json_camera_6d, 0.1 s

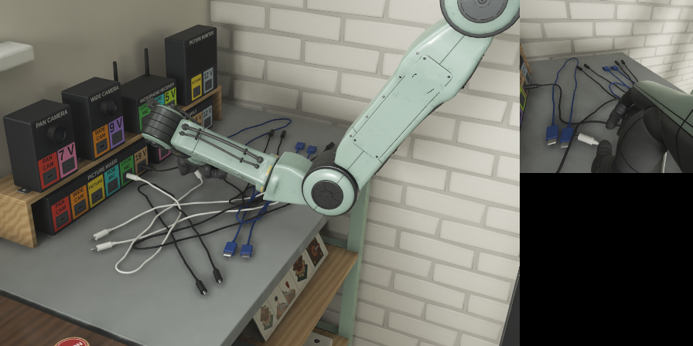R -133 -6 1468, -24 52 82, 91 -17 37, 10, tips 23 35 128, 24 77 130, 8 52 89, -14 48 79. Base. Camera 707, 2 -89 -46
{"arm": {"position": [-0.133, -0.006, 1.468], "rotation": [-0.335, -0.835, 0.436, 0.912, -0.172, 0.373], "gripper": 0.010, "thumb": [0.023, 0.035, 0.128], "index": [0.024, 0.077, 0.130], "middle": [0.008, 0.052, 0.089], "ring": [-0.014, 0.048, 0.079]}, "base": [0.000, 0.000, 0.000]}

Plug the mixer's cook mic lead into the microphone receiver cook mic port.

{"arm": {"position": [-0.140, -0.004, 1.493], "rotation": [-0.298, -0.840, 0.453, 0.930, -0.149, 0.336], "gripper": 0.010, "thumb": [0.023, 0.035, 0.128], "index": [0.024, 0.077, 0.130], "middle": [0.008, 0.053, 0.088], "ring": [-0.014, 0.048, 0.079]}, "base": [0.000, 0.000, 0.000]}
